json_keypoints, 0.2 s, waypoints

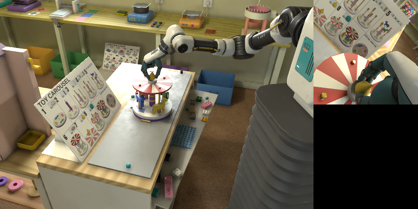R 470 -476 1007, 0 0 -100, 98 -18 0, 20, tips 15 28 124, 24 61 126, 7 64 126, -10 40 62, -21 39 55. Base. Camera 602 655 1652, -11 -81 -58, -99 13 0
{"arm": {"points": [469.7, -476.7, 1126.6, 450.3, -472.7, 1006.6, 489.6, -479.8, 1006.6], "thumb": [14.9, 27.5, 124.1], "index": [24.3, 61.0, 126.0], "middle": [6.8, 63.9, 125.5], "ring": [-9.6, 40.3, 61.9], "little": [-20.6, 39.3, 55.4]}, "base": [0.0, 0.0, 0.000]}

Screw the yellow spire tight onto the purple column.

{"arm": {"points": [469.4, -477.5, 1126.8, 459.2, -469.9, 1006.8, 479.3, -484.7, 1006.8], "thumb": [15.8, 37.7, 121.6], "index": [22.5, 53.4, 123.6], "middle": [6.4, 57.3, 122.9], "ring": [-9.6, 40.3, 58.9], "little": [-20.2, 39.4, 55.1]}, "base": [-0.4, -0.4, 0.000]}
